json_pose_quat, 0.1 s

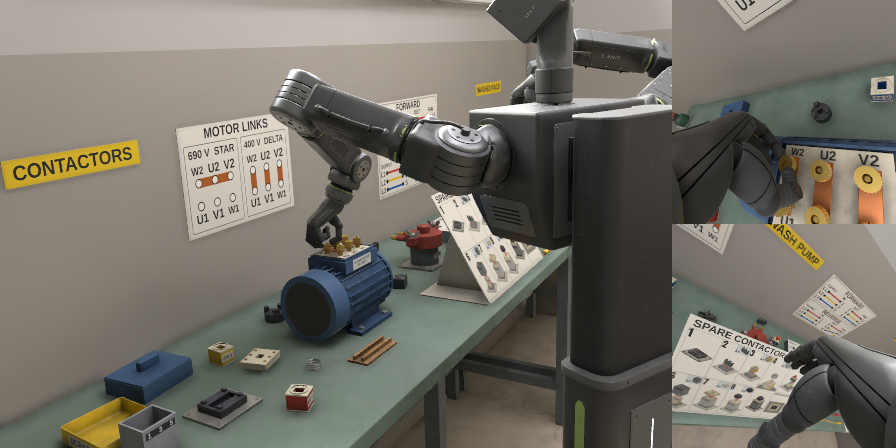R 383 -264 432, 0 0 -100, 100 0 0, 81, tips 13 -10 103, 18 89 104, 3 90 105, -11 90 102, -24 88 86. L 509 229 189, -6 -16 -98, -36 -92 17, 5, tips 16 -27 90, 15 -53 92, 5 -37 58, -8 -33 52, -17 -33 47. Base. Camera -792 933 599, 85 -48 -23, -50 -86 -7
{"right": {"position": [0.383, -0.264, 0.432], "rotation": [0.001, -0.707, -0.707, 0.001], "gripper": 0.081, "thumb": [0.013, -0.010, 0.103], "index": [0.018, 0.089, 0.104], "middle": [0.003, 0.090, 0.105], "ring": [-0.011, 0.090, 0.102], "little": [-0.024, 0.088, 0.086]}, "left": {"position": [0.509, 0.229, 0.189], "rotation": [0.086, 0.979, -0.184, -0.014], "gripper": 0.005, "thumb": [0.016, -0.027, 0.090], "index": [0.015, -0.053, 0.092], "middle": [0.005, -0.037, 0.058], "ring": [-0.008, -0.033, 0.052], "little": [-0.017, -0.033, 0.047]}, "base": [0.000, 0.000, 0.000]}

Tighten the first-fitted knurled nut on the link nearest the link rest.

{"right": {"position": [0.384, -0.265, 0.432]}, "left": {"position": [0.508, 0.228, 0.189], "rotation": [0.084, 0.953, -0.289, -0.024], "gripper": 0.000, "thumb": [0.018, -0.046, 0.078], "index": [0.020, -0.032, 0.078], "middle": [0.005, -0.037, 0.056], "ring": [-0.008, -0.033, 0.051], "little": [-0.017, -0.033, 0.045]}}
